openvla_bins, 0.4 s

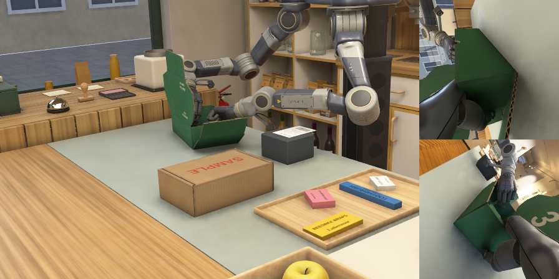R -66 -64 2024, -15 99 -5, 39 2 -92, 4, tips 16 41 122, 21 61 123, 4 61 124, -12 61 121, -27 64 109. L -4 -7 1800, -73 68 -6, 32 26 -91, 0, tips 14 -42 123, 19 -54 125, 5 -53 124, -10 -43 56, -22 -42 51. Base. Camera 1338, -5 -96 -28

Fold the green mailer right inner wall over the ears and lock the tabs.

129 136 131 141 129 151 0 125 115 136 128 135 132 128 131 130 128 129 128 128 128 128 128 128 128 128 128 128 0 128 128 128 128 128 128 128 128 128 128 128 128 128 128 128 128 128 128
